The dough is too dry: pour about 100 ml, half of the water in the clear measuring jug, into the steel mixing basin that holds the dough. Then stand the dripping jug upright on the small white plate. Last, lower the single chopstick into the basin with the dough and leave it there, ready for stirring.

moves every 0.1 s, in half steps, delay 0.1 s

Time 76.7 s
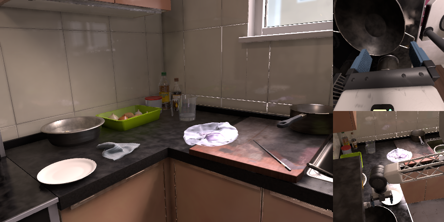C513 R336524412500600500574500433094e425449286

hold
R506500505
R518502513501502498500
R537504527502504497500
R558506543502504497500
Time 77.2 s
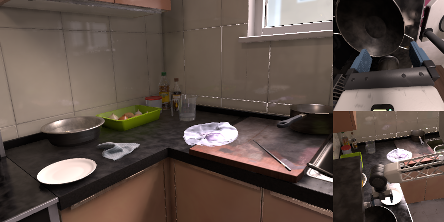C513 R340524415501600501573500432094e425449286

R575508556502506494500e482502504
R587510564503508492500e478504509
R590512570503508492500e478502513
R591510572505508494500e476498519
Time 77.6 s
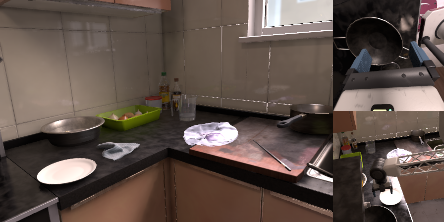C513 R357526428505600502570498428094e420449287

R590510574505508494500e477498528
R587510577503508492500e475498537
R586512579504508491500e477500545
R584512582504508491500e480500550
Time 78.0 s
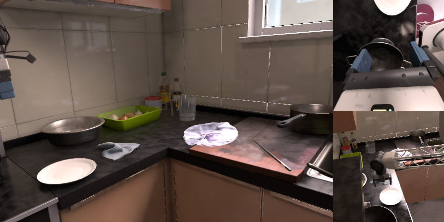C513 R376528444510599504565497424094e415449295

R581510582506508492500
R580510584505510494500
R578510586504510491500
R576512589504508491500e488506573
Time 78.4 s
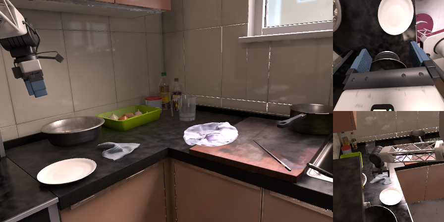C513 R392530461515599506560496420094e412448308

R572512591506508492500e491510576
R571512592506508492500e495510581
R570512594504508491500e497510585
R566510596504510491500e500512587
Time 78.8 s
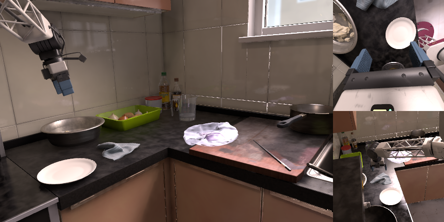C513 R407533480521597508555495417094e410450325

R563510596506510492500e502514588
R562510598505508494500e505516591
R560512600505508494500
R559512601504508491500
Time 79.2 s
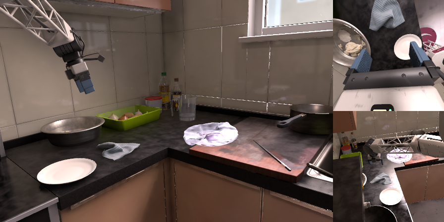C513 R421535501526596508549494413094e411453344

R560510600504508491500
R558510600506508492500
R558510600506510492500e512534591
R559512601506510492500
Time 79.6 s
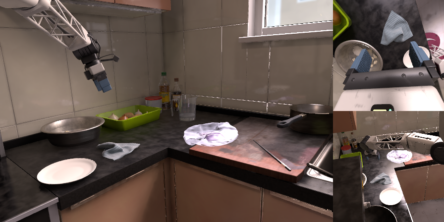C513 R433537521532594509543494410094e414458364

R559510599506508492500
R557510597504508491500
R556510596504508491500e517550588
R554512592505508494500e517558585
